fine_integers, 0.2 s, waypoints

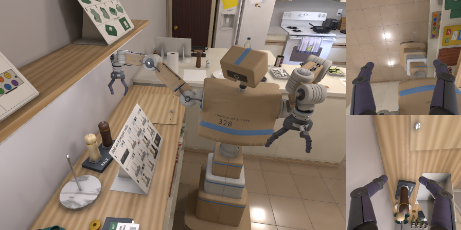R -71 -768 240, 22 1 -98, -4 100 0, 68, tips 0 -43 146, 0 42 146. L 377 157 342, 0 0 -100, 0 -100 0, 126, tips 0 75 146, 0 -74 147. Base. Camera 1065 -162 902, -81 -17 -56, -21 98 1
-7142,-76763,24045,-546,29187,24,6826,0,-4276,14583,0,4209,14649,37743,15712,34247,-31405,-6,44,12610,0,7455,14602,0,-7406,14654,0,0,0

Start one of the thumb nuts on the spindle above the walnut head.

-12531,-74629,23101,-2249,29869,226,6842,0,-4361,14581,0,4211,14647,37741,15720,34241,-31394,1,37,12610,0,7455,14602,0,-7406,14654,3,-2,-2
